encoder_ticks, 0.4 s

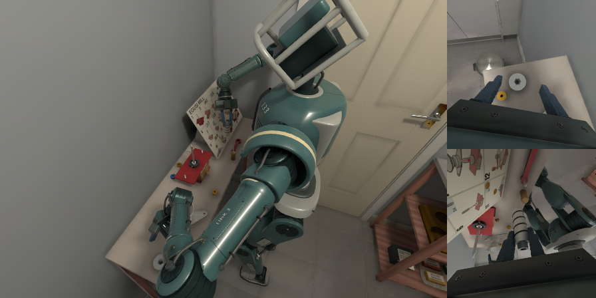R joints 97 65 -114 116 122 -65 96, 332 -192 205, -30 49 -82, -86 -52 0, 26. L joints 68 74 -105 125 34 -86 -50, 349 416 104, 23 52 -82, 91 -41 0, 78. Torso joints 459. Base. Camera 44 593 839, 26 -67 -69, -93 -37 0
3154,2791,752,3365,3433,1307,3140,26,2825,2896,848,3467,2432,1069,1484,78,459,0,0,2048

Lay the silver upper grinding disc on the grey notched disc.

3154,2792,752,3365,3433,1307,3140,18,2803,2867,799,3374,2405,1148,1519,78,460,0,0,2048
